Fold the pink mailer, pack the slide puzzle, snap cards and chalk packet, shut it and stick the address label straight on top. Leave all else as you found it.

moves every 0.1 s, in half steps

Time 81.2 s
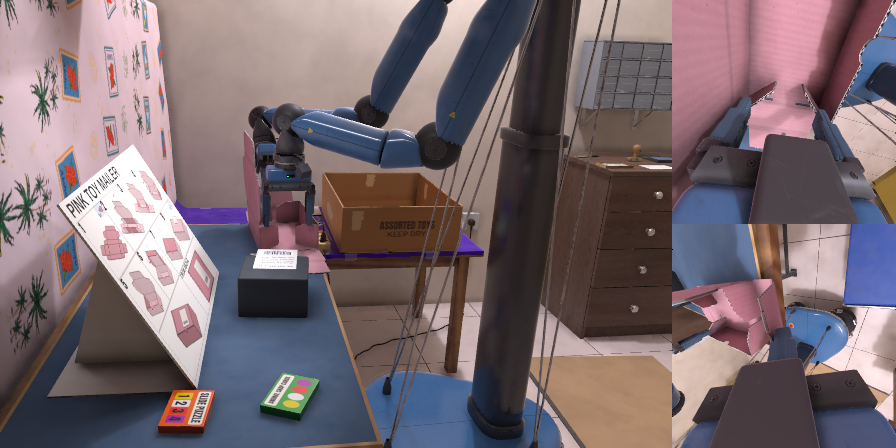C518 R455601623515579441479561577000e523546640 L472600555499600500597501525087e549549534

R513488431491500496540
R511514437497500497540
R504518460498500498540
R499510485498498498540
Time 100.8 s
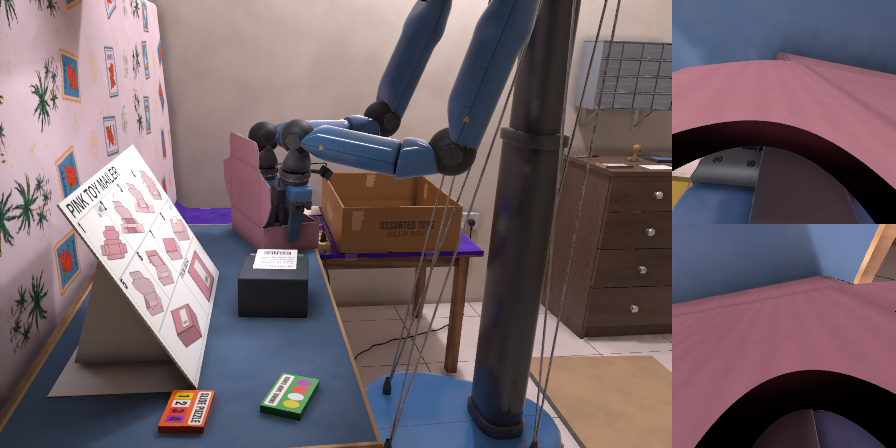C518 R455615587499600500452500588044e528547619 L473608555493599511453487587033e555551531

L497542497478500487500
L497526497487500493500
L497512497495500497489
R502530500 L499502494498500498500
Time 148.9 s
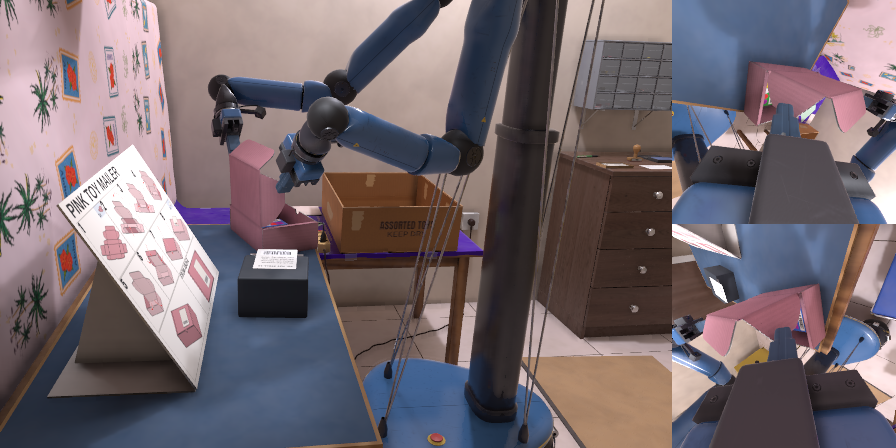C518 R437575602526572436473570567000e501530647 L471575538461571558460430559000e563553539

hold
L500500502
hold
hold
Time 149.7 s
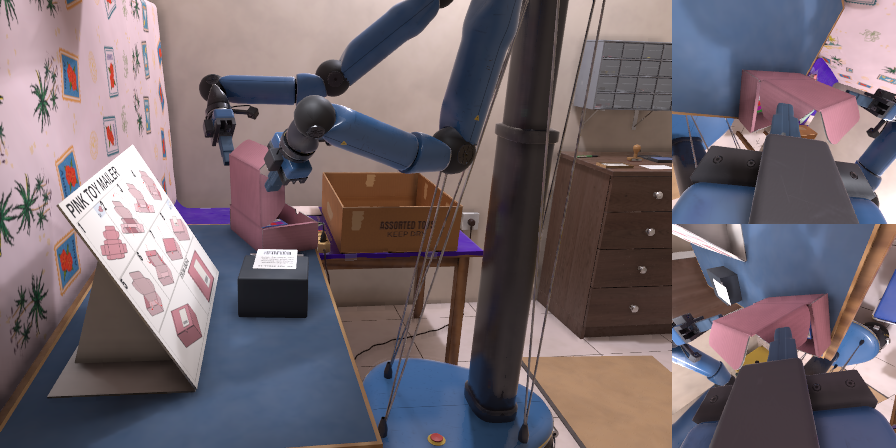C518 R433575594528572436471570566000e496524644 L463575539461571558460430559000e557552537

R501502452 L464500525
R513500468 L482498528
R517498478 L492496525
R515498482 L494496523500500500500
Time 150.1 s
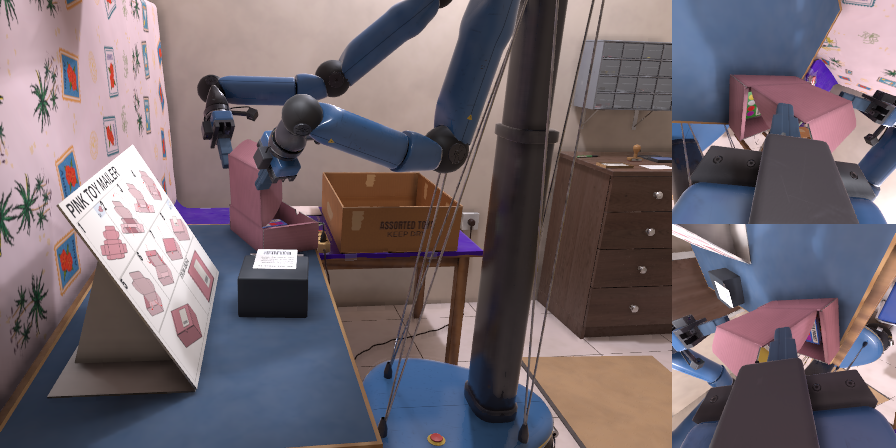C518 R435575588528573437471569567000e496524640 L459575543461572557460431560000e554551538

R513500482 L493498521
R521502483 L500500524
R532504489 L514502528
R547506497496500497500 L527504535504498503500
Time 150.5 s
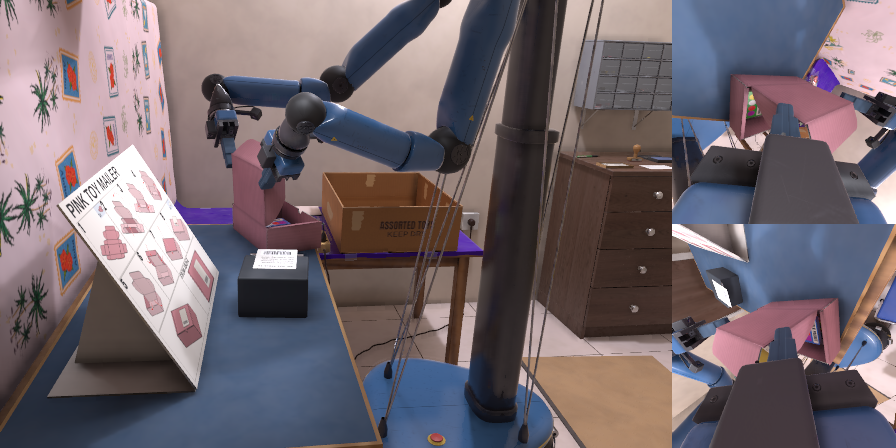C518 R436575589527573438471568567000e499527641 L461575544462573557459432560000e556552539

R558510505496504497500 L536506540504496503500
R562516505496506497500 L542514543504494503500
R560524505496506497500 L540522543504492501500
R554534502497504495500 L536532540
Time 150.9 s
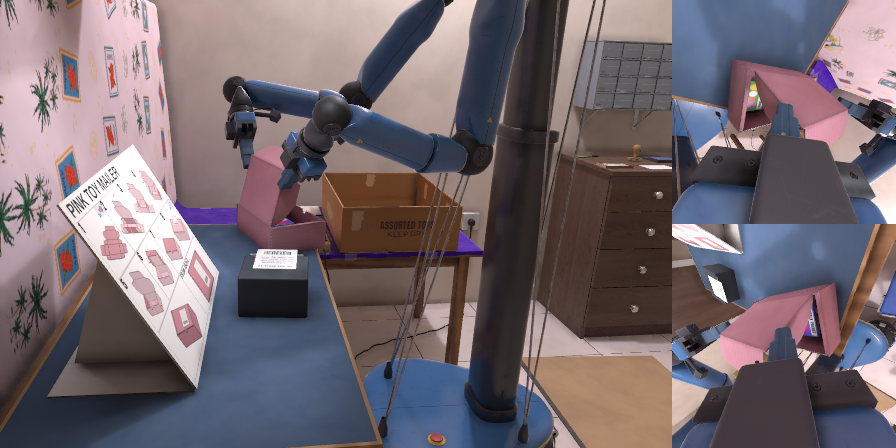C518 R447577595522573435474568569000e511537645 L472577550457573554456431558000e568554543

R551542500 L531540537504500499500
R545550497 L525548534
R539554496 L521550532
R535554493 L518552529
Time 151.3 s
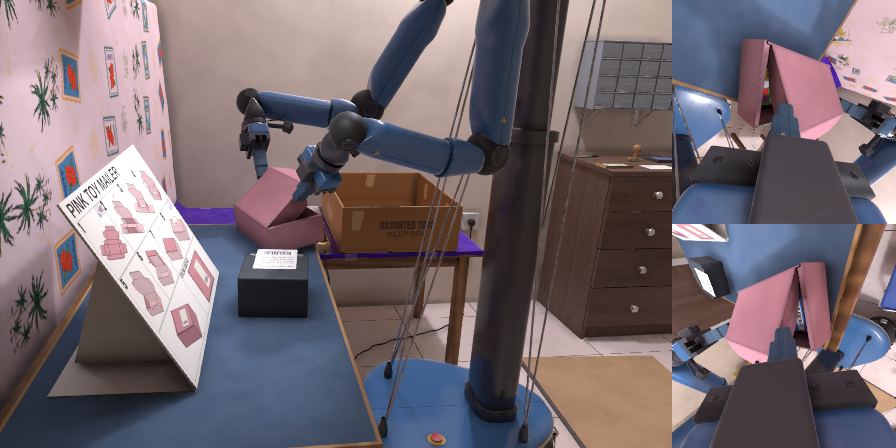C518 R454585599522573435475568569000e520543647 L479585555457573554455431557000e578554547

R531554493 L514552524
R529554492 L513552522
R528552492 L509548520
R520534489 L504532517
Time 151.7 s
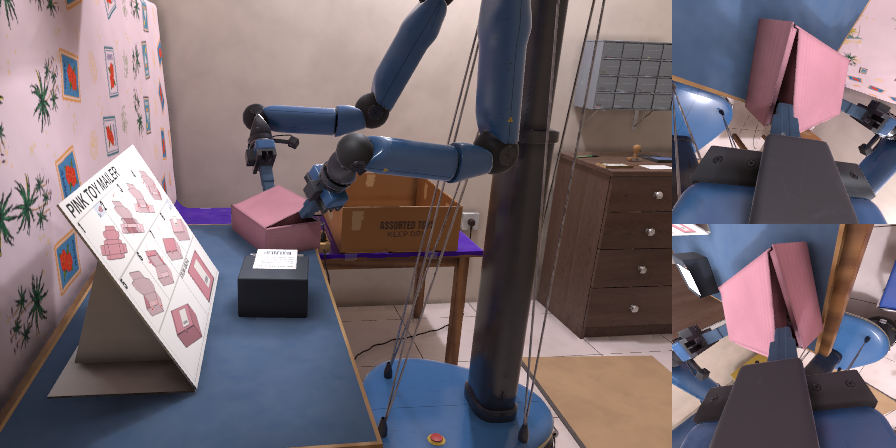C518 R458595600522573435476568569000e524545648 L483595556457573554455431557000e583554548

hold
hold
hold
hold
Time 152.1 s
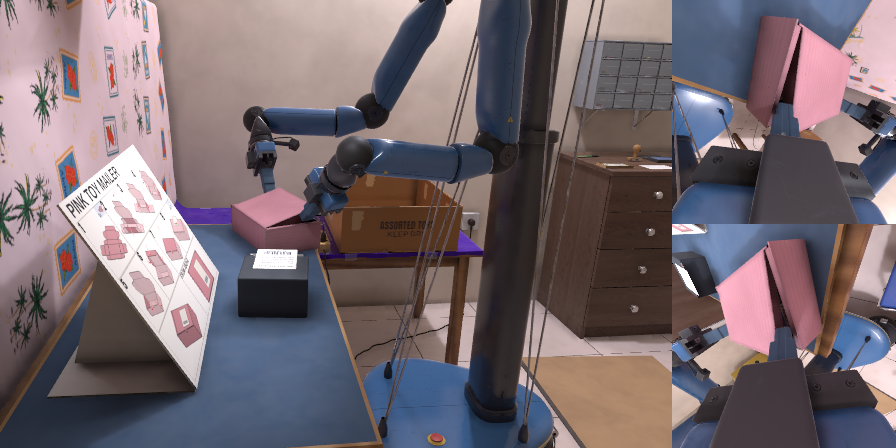C518 R458596600522573435476568569000e524545648 L482596557458573554455431557000e584554549

hold
R506504503496496497500 L510502500502500502500
R500500516496492497500 L524498486502498502500
R480482535 L528482462
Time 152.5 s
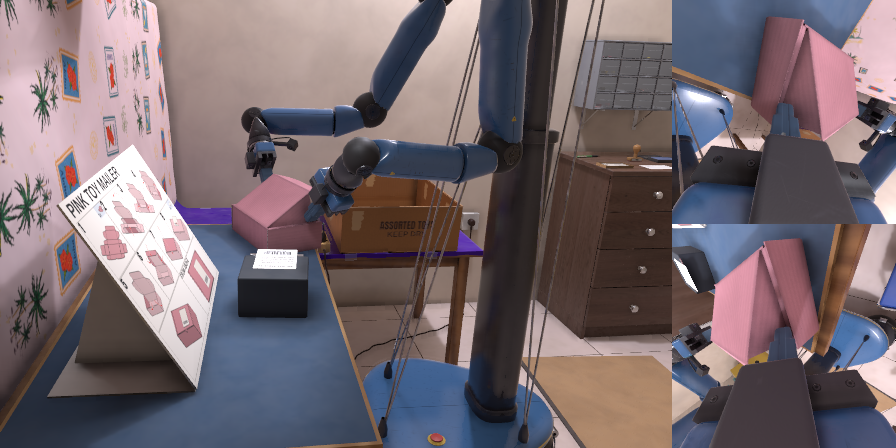C518 R458595603525572435474570567000e523545649 L486595554457572554455431556000e586553550

R468462552499492506540 L519466444498506502500
R488446551497474530540 L483470453486528514500
R518436539497458556540 L444484469472548526500
R535436522500450567540 L429490477467558531500
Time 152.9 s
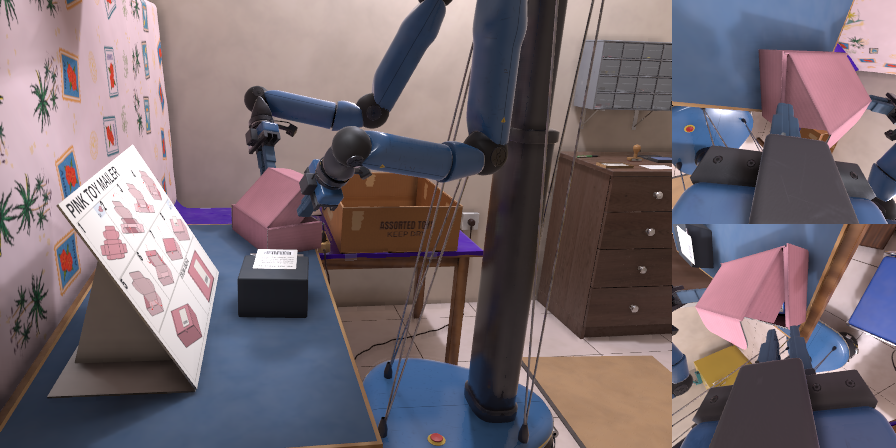C518 R456585612519576438448562559018e524546651 L481591546460574554475434571000e578554547

R538436504506444568540 L428490481467560533500
R532442477514442565536 L431494485469560534500
R526450449519442562500 L434498496469560532500
R521458430526440557500 L436506510469560532500
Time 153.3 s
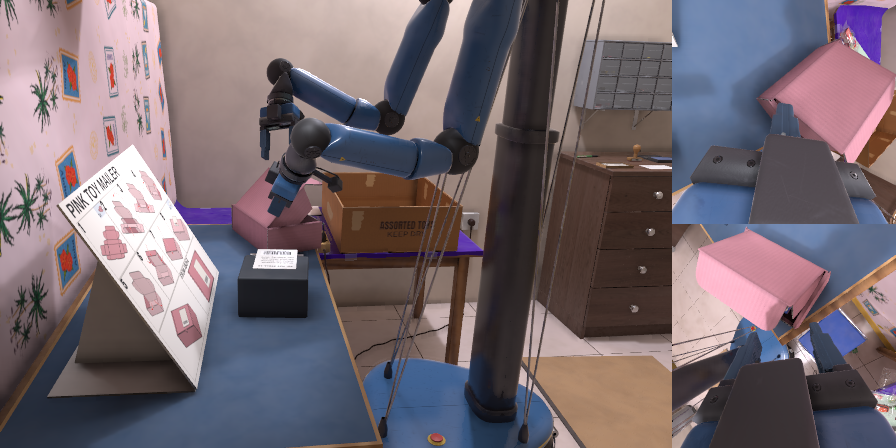C518 R464571606501588452404514525068e535550649 L464589543467578553533457584000e560553540

R516464420531438551500 L438514525471560534500
R511470415535438548500 L444524538471560534500
R507478412540438543500 L448530549471560532500
R507492412543436535500 L449536555473558528500
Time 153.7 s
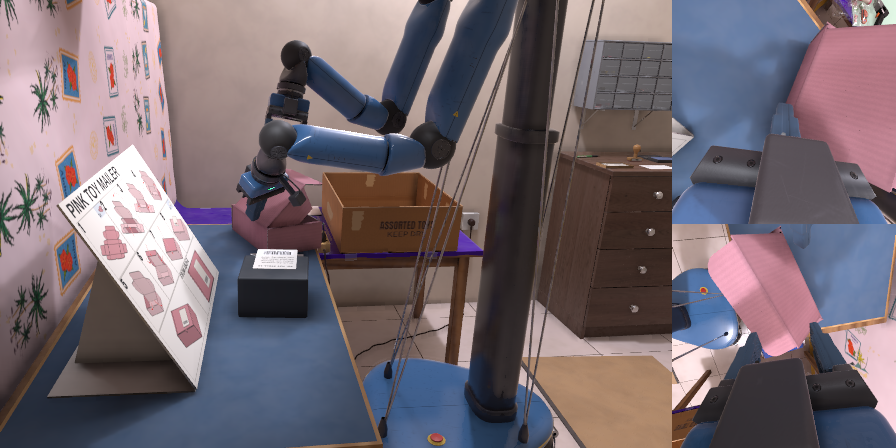C518 R466565586485596476405479475068e535548638 L451595552471582549576488564000e548550540

R508510420542442529500 L455540554478550525500
R515546458528464516500 L477544547488528514500
R525576498509488507500 L498544536495508505500
R530580517497500508500 L507528523
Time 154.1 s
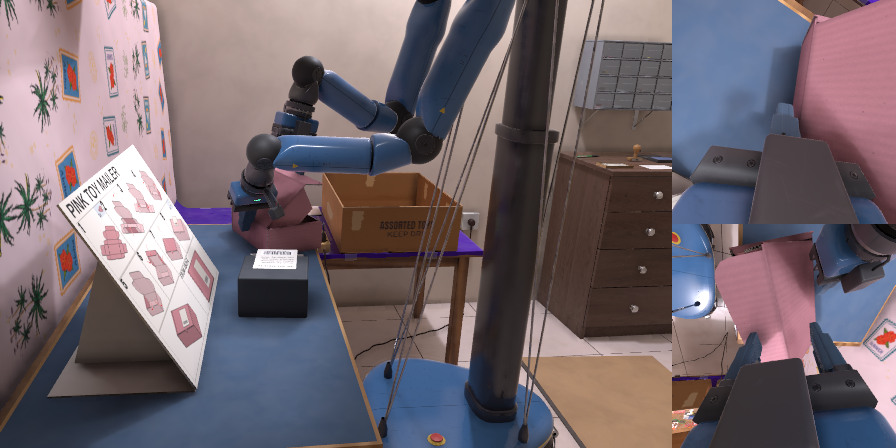C518 R470577579478597488417475451068e539548633 L447605561473584548587500550000e542548542

R528570518490502513500 L508510515
R520558513490500513500 L505502507
R511548506495500509500
R498532498497500506500
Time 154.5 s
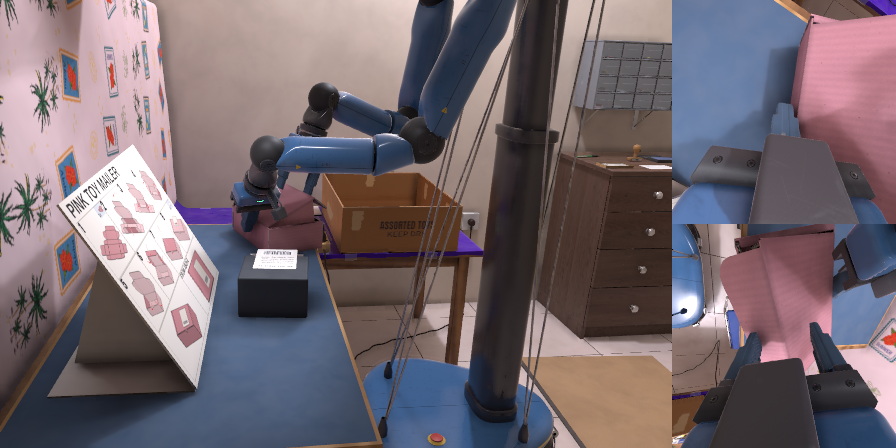C518 R474589582470594483419466453068e550552642 L448605563473584547587500550000e543548543

R487518492 L500502498
R479506489501500496500
R476502486506500489500
R472502484511502479500
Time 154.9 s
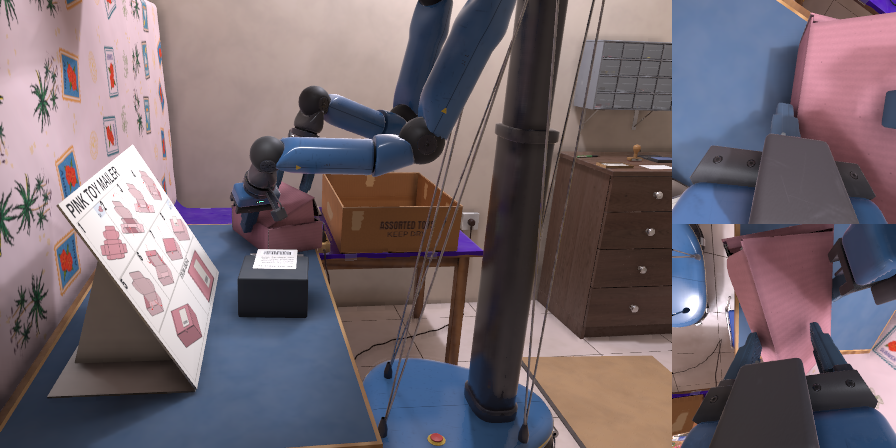C518 R470591579476596486417473451069e545551639 L448606562473584547587500550000e543548543

R472504484514502476500
R478506486511500483500
R485508492505500491500
R494514497
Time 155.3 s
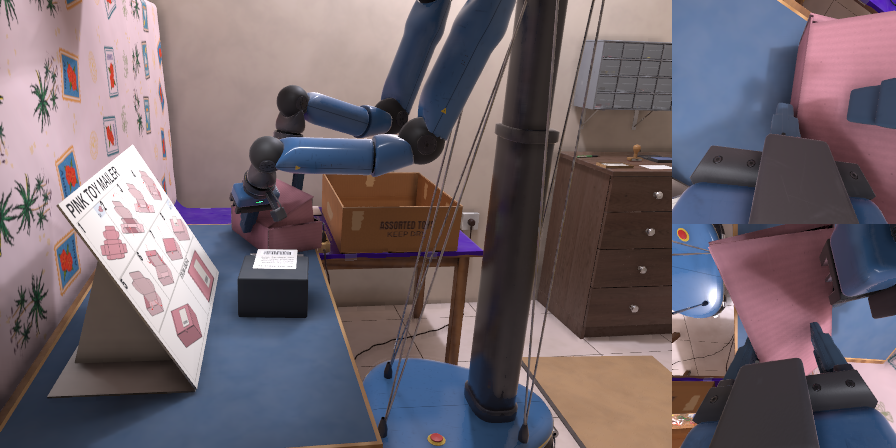C518 R466593577488599494414487450070e535547631 L447606562472584547587500550000e543548543

R502516502
R506518503500502500500
R506518503501502496503
R509518505503500490500
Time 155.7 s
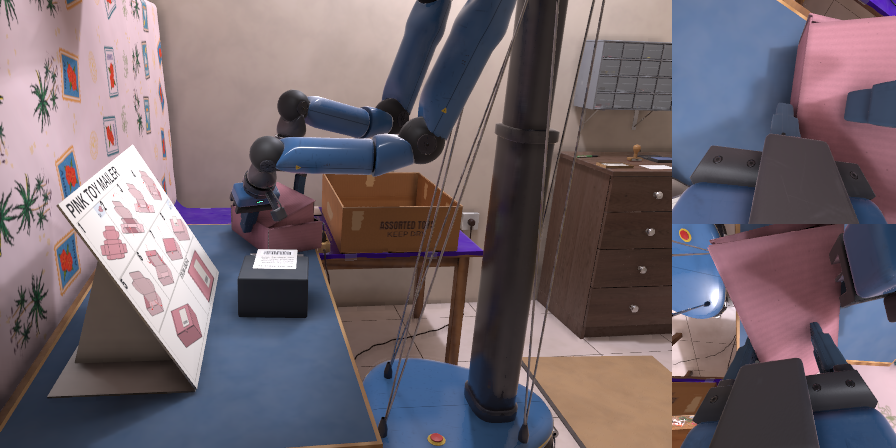C518 R467595578490599494414488450070e535547631 L447605562472584547587500550000e543548542

R513520508508500485519
R517520511509500483500
R517512511508500485508
R519508511
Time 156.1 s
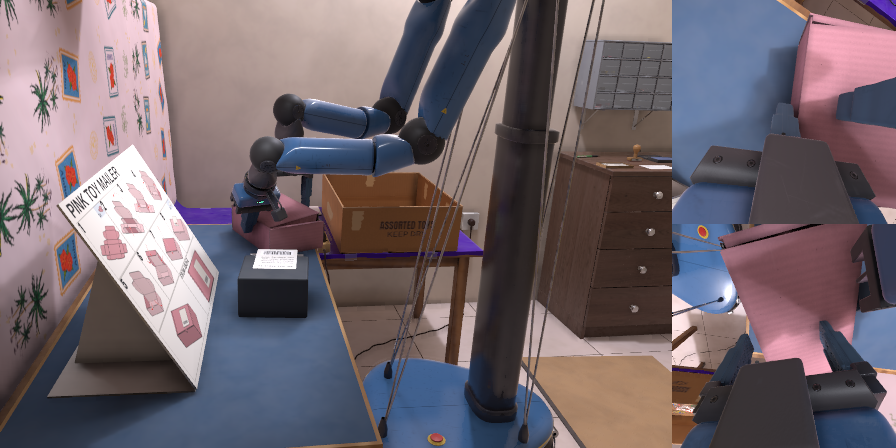C518 R470598580498600500414498450093e534546630 L448606562473584547587500550000e543548543

R517508511
R513520508
R507530505
R506524503
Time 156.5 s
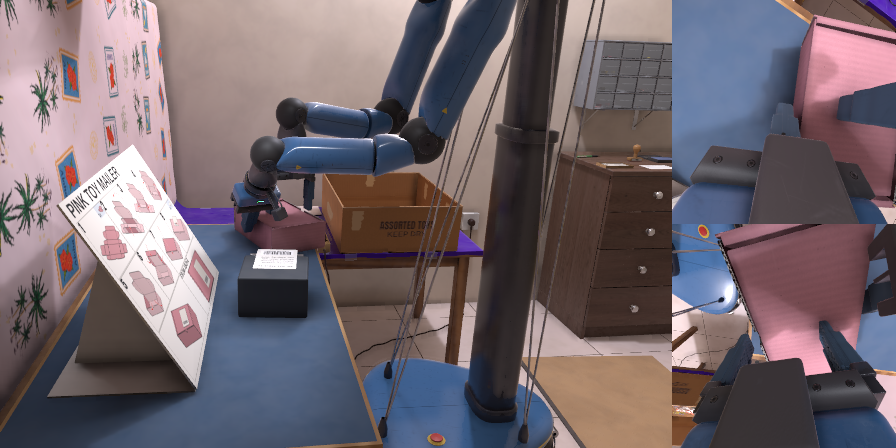C518 R471600581497600499414497450092e535547631 L448605563473584547587500550000e543548543

hold
hold
hold
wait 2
L496502497
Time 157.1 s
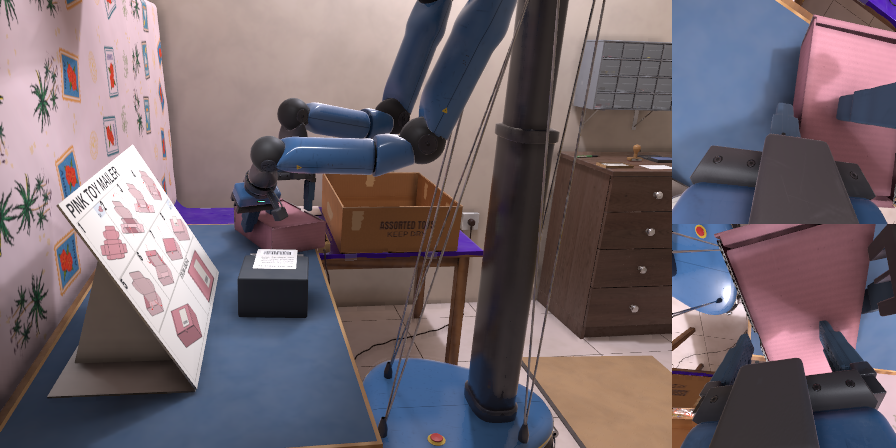C518 R471600581496600498414496450092e536547631 L448605563473584547587500550000e543548543

hold
hold
hold
R506492503 L489474494
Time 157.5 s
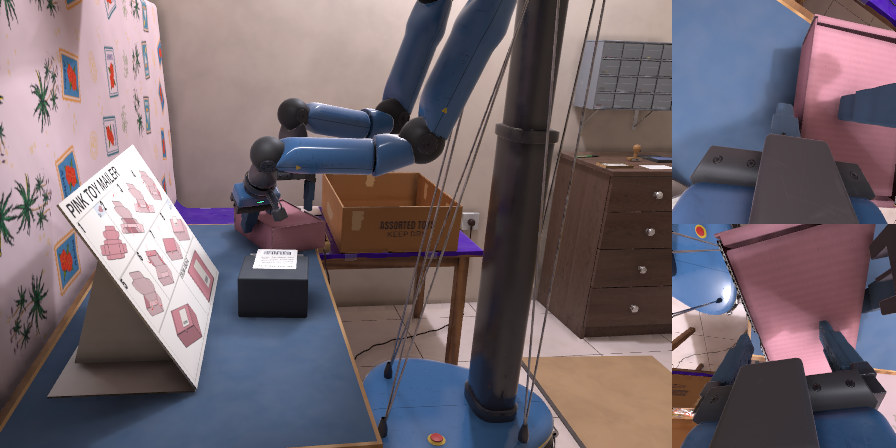C518 R471600581496600498414496450092e536547631 L448606562473584547587500550000e543548542

R504468503503504490460 L484452485498498498532
R489458504494522489460 L497454467485486490500
R478466509486540486460 L517468452472474482500
R472480512484548483500 L529482446467466479500
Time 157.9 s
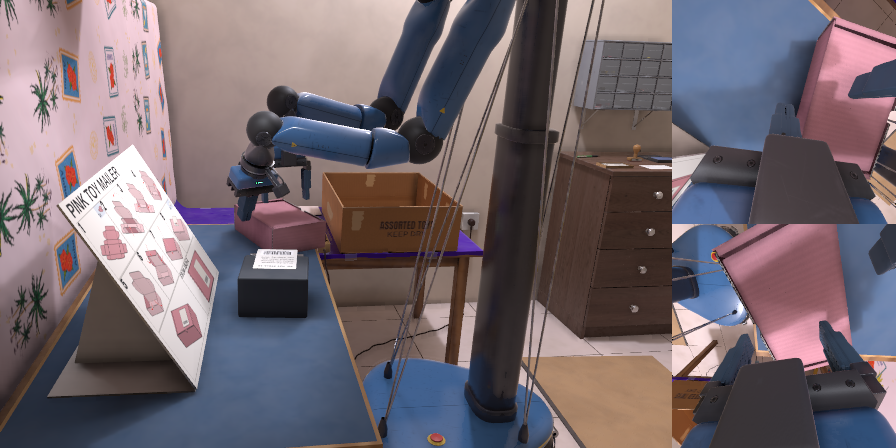C518 R469593582504600494407502464092e532546631 L447597555475590535581499559000e542548542

R470488510484548483500 L529494442463462480500
R470492510485548481460 L529500442460462482500
R470496510485550479460 L529500440460462484500
R468496509485550478460 L530500438459460490500
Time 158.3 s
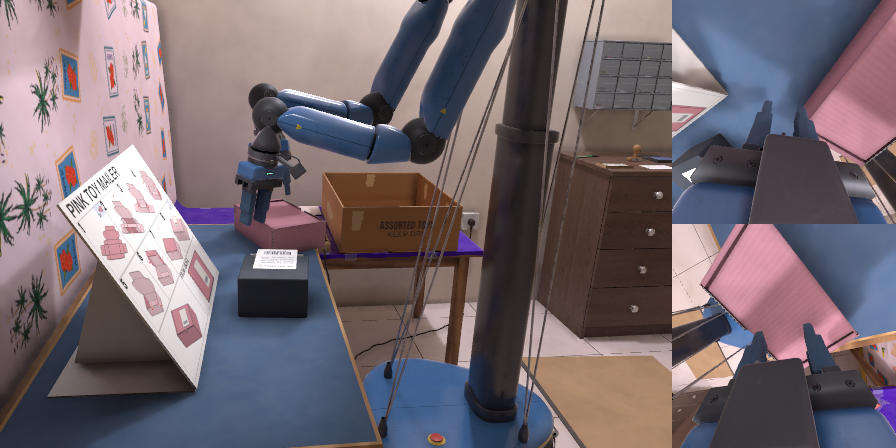C518 R462592584515596477401516506052e525543633 L455595541483599498558512581032e544548545

R470494510488548476460 L531502440458460494500
R470492510490546474460 L531502440458460496500
R472496510490546472468 L531502440458460500500
R471498508490546470500 L531502440455462501500
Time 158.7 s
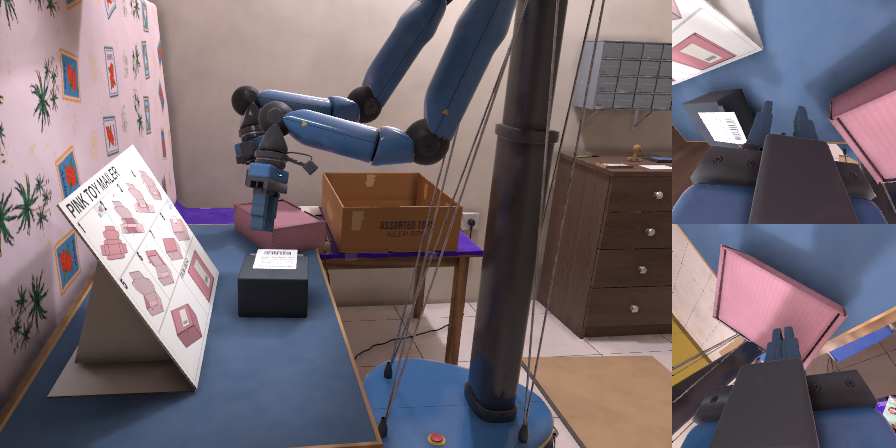C518 R455591586524590463415538537000e517540635 L462596527491592463532538587032e546549546

R471498508490544470500 L532502438455464505500
R474500508493542467500 L530502438454466509500
R475502506493540465500 L530502438456468511500
R475502504494540463500 L530504436458472512500
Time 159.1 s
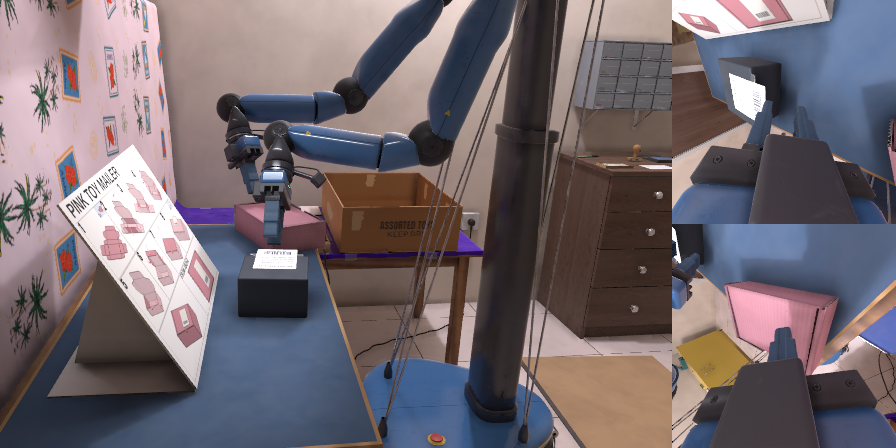C518 R449591587532580449444559558000e508534638 L468596514499574433507567574032e548550547

R479504505495536465500 L526504439464476513500
R486502502497522479500 L514502462478486509500
R496500501
hold
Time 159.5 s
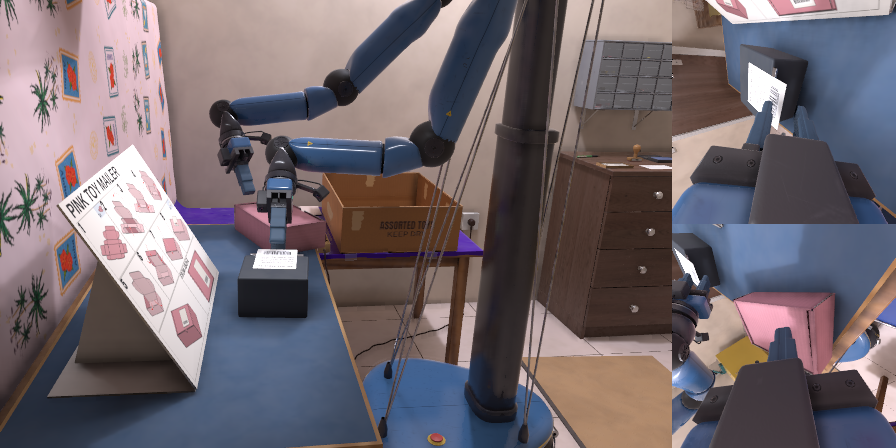C518 R447591588535574443461567563000e502529639 L471597507502565424498576565032e549550547

R502500500500500500500 L502498500
hold
hold
hold
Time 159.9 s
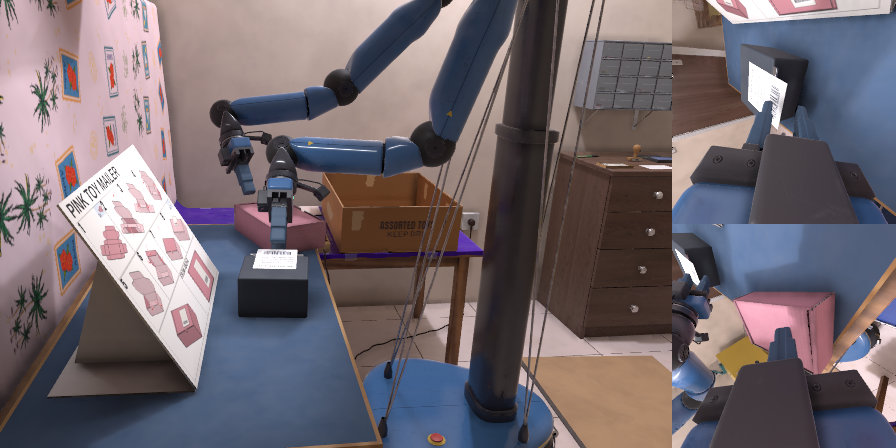C518 R447591588535574443461567563000e502529639 L471596507502565424498576565032e549550547

hold
L502500500
hold
hold
hold
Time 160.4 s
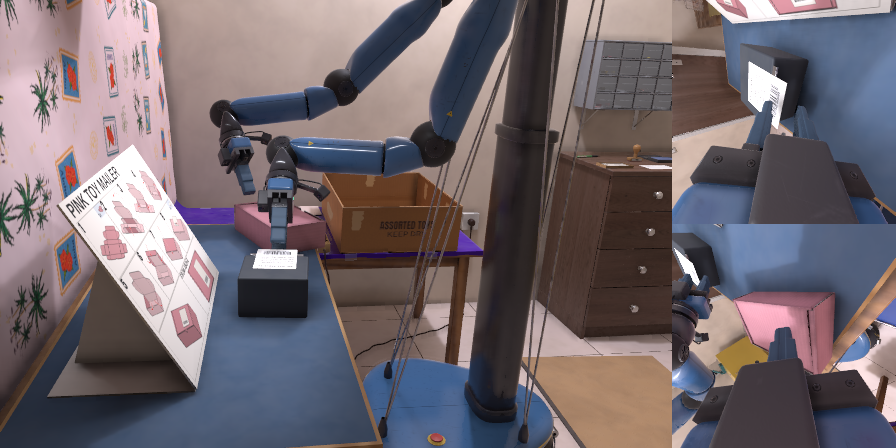C518 R447591588535574443461567563000e502529639 L471597507502565424498576565032e550550547

L501502478
L500504458
L500498464
L501490482
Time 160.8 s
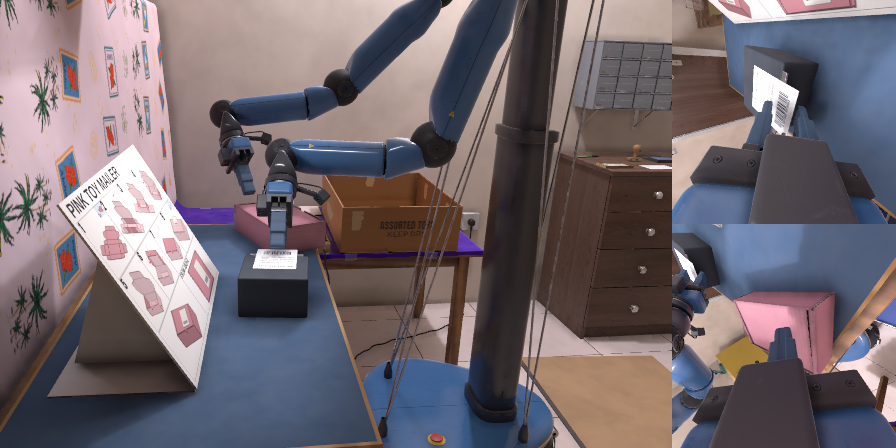C518 R447591588535574443461567563000e502529639 L472597501502565424498576565032e550550546

L501492494
hold
hold
L500498498498500500468
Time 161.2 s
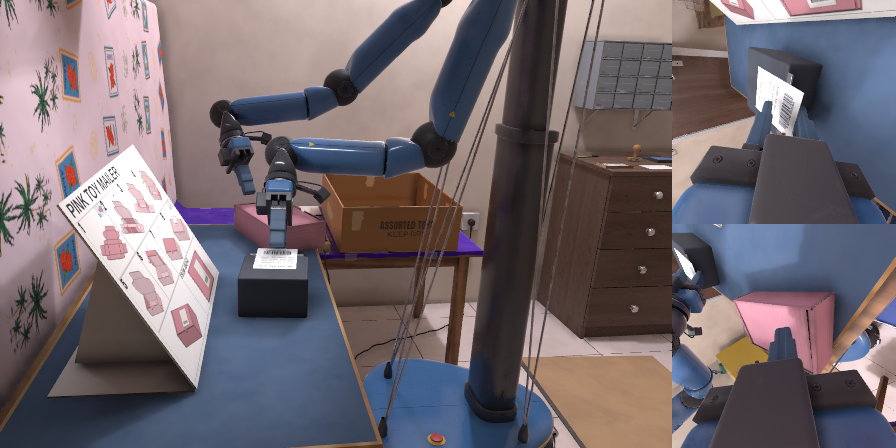C518 R447591588535574443461567563000e502529639 L471596500502565424498576565032e550551545

hold
L500500500500500500500
hold
hold
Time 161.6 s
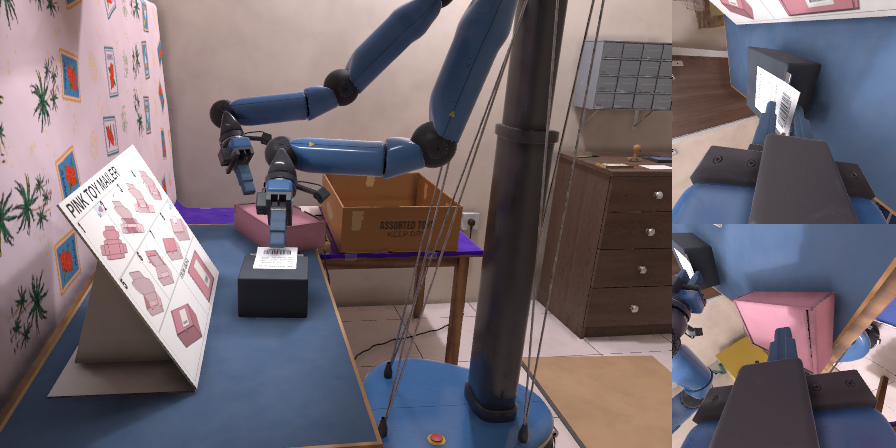C518 R447591588535574443461567563000e502529639 L471596501502565424498576565016e550550546

hold
hold
hold
hold
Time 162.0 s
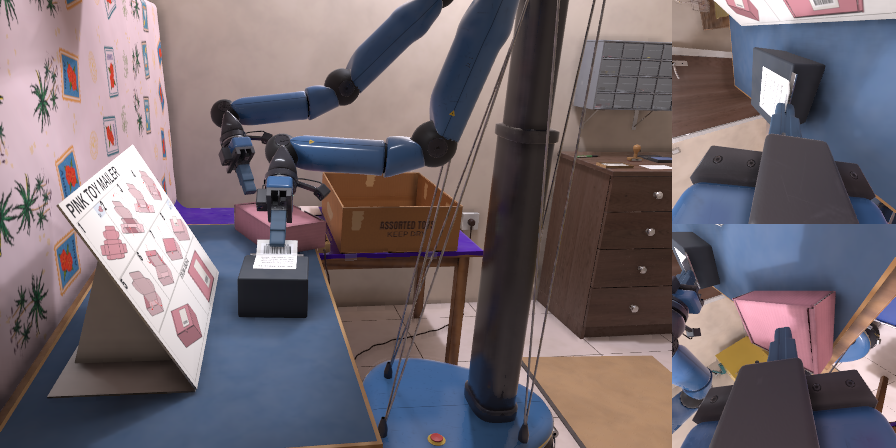C518 R447591588535574443461567563000e502529639 L471594500502563423498577563000e550550546

hold
hold
L501504494
L501488492
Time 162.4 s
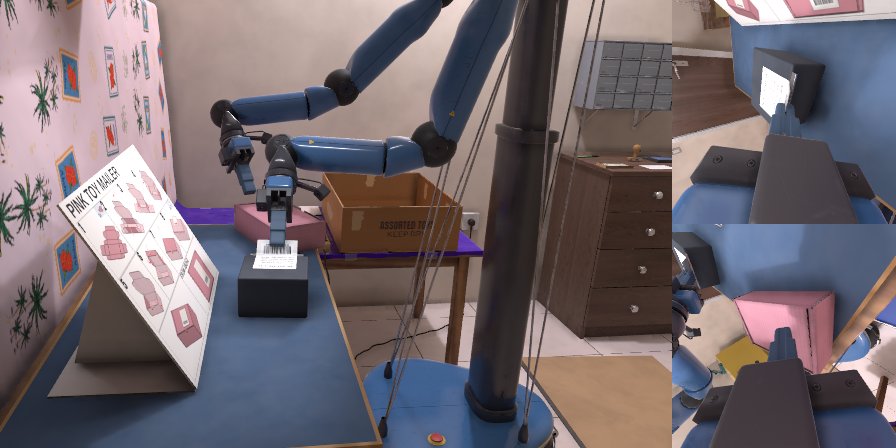C518 R447591588535574443461567563000e502529639 L471594500502563423498577563000e550550546

L499460492
L500436498
L501418504
L502414516500502500500
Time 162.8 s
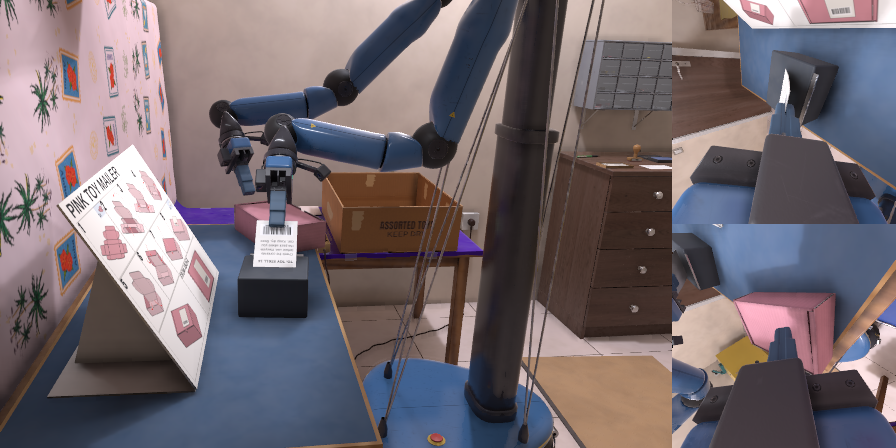C518 R447591587535574443461567563000e502529639 L471581499502565424498576565000e550551545

L498448550500516500500
L495486586502532500500
L494504602502538498500
L494506606500540500500
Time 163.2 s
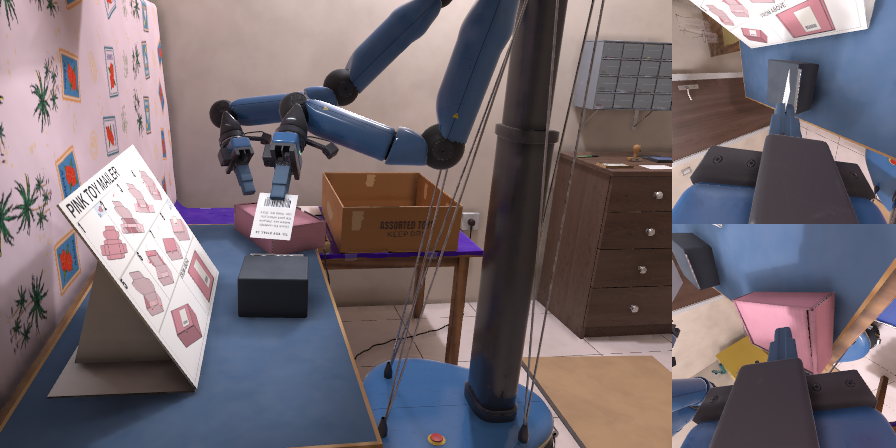C518 R447591588535574443461567563000e502529639 L470575513490566425509576565000e556552549

L494506606500540500500
L494506604500540500500
L494506604500540500500
L496508605500540500500
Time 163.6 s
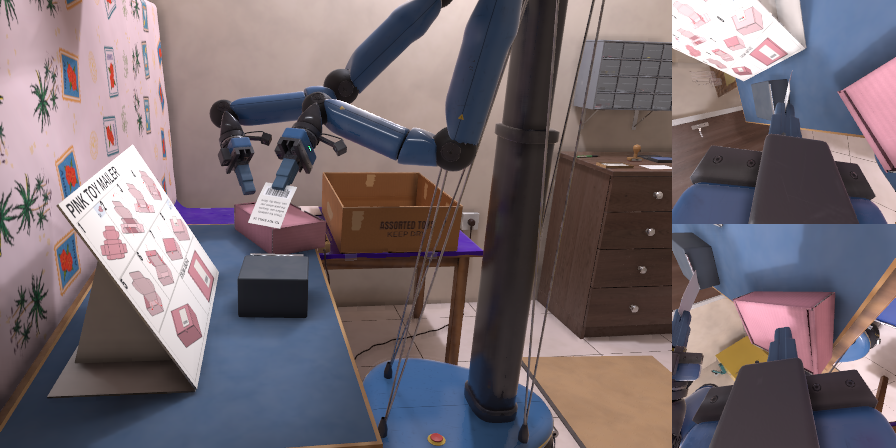C518 R447591588535574443461567563000e502529639 L469576539465565433530576558000e562553551

L494506606500538502500
L494506606500538502500
L494506606498540502500
L494506606498540502500
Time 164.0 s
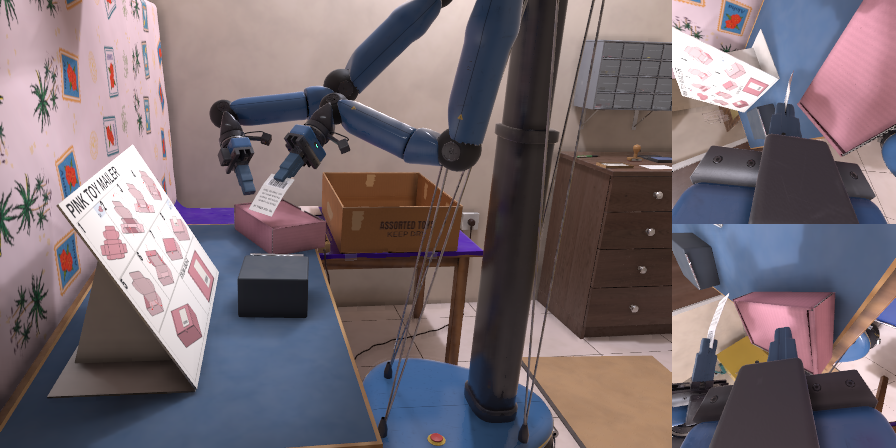C518 R447591588535574443461567563000e502529639 L467576562446564445544577546000e565553552

L494510604497540504500
L495512596497536504500
L499508559500522502500
L499504520
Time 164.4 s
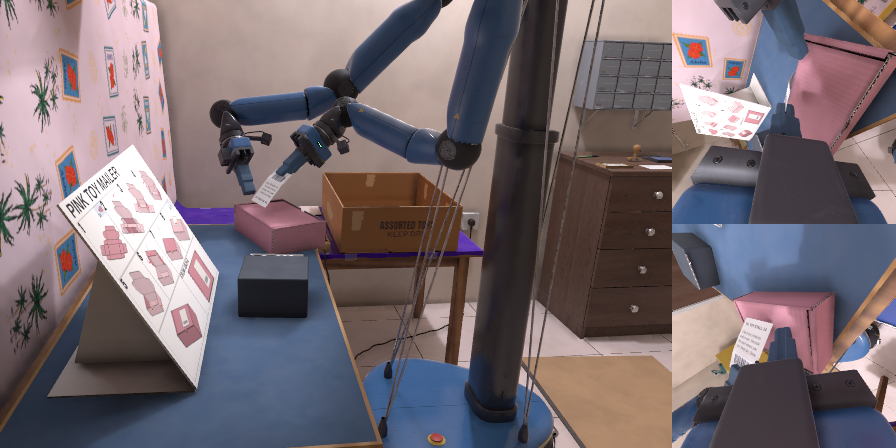C518 R447591588535574443461567563000e502529639 L466578581433562458552579533000e565553554

L500502502
hold
L500504500
L502520500
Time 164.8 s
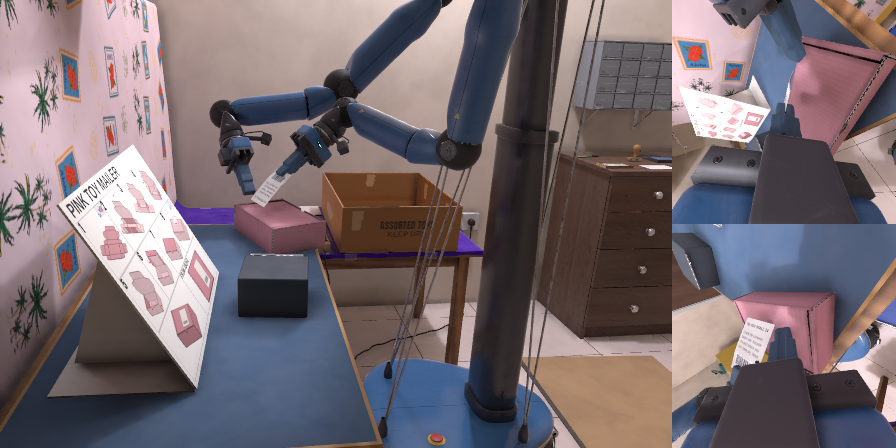C518 R447591588535574443461567563000e502529639 L466579581433562459552579533000e565553554

L504536501
L509540505
L515536508
L517536511
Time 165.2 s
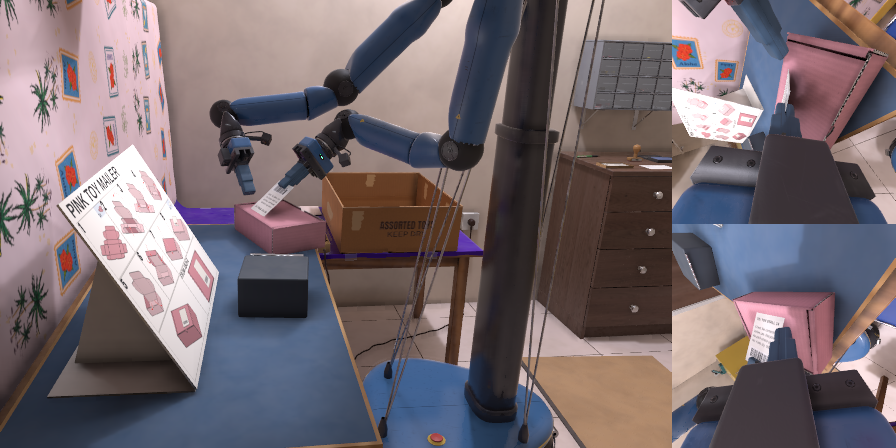C518 R447591588535574443461567563000e502529639 L468587582433562459552579533000e567553553

R505500495 L517538511
R526502462 L511536506
R545504430 L506532503
R545516432 L504520501
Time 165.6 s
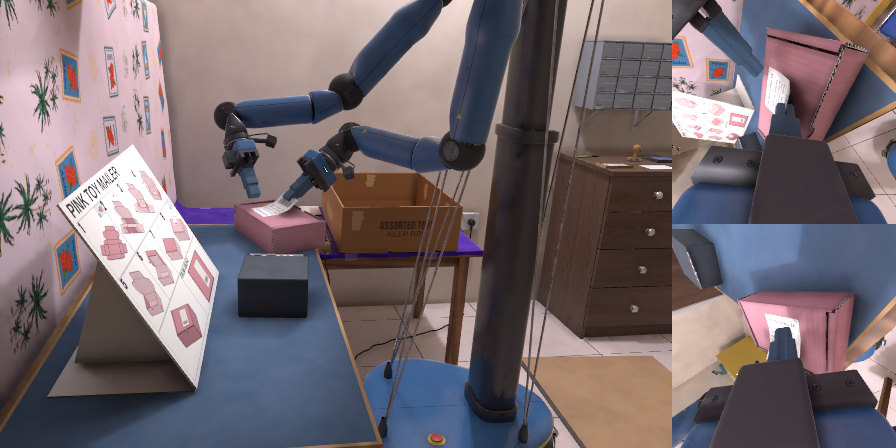C518 R452592580535574443461567563000e507533636 L470595584433562459552579533000e567553553

R532528452
R516534476
R503530494 L500500502500500500512
R498516502
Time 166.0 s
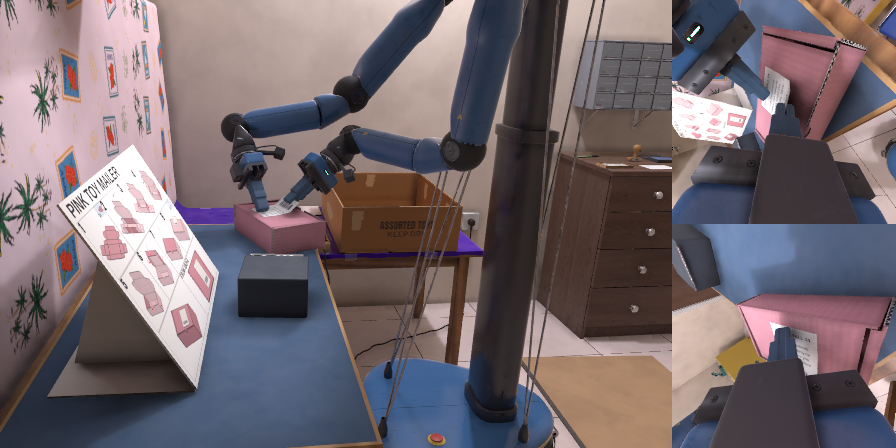C518 R457598573536574443461567563000e508533633 L470596584433562459552579533000e567553553

hold
hold
hold
hold
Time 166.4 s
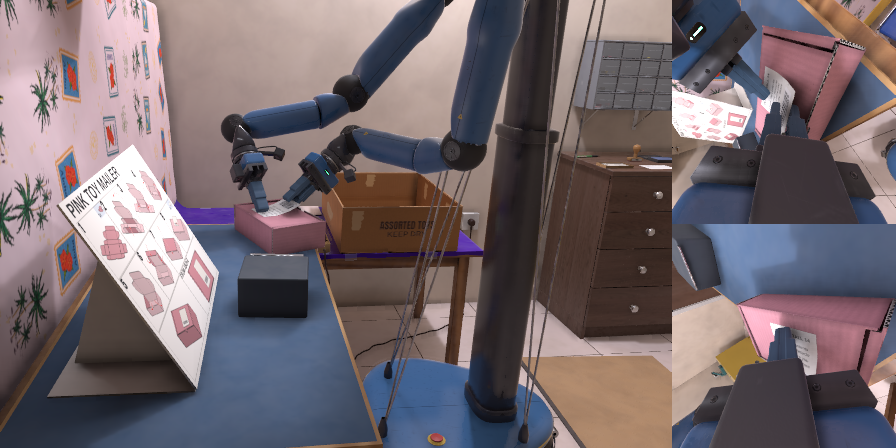C518 R457598573535574443461567563000e508533633 L471596584433562459552579533012e567553553

L500500502
L509494505
R500508502 L520486513
R501498504 L531478519
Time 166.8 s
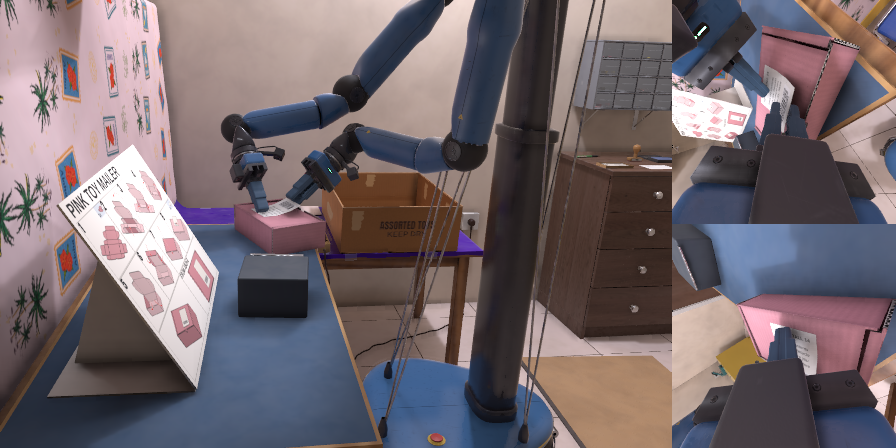C518 R457598573535574442461568563000e508533633 L472595585433562459552579533012e568553553

R505488507 L540474518500500498540
R520488515 L541466494505502495540
R531496519 L541456468510502489540
R526512514 L543450456510500485540
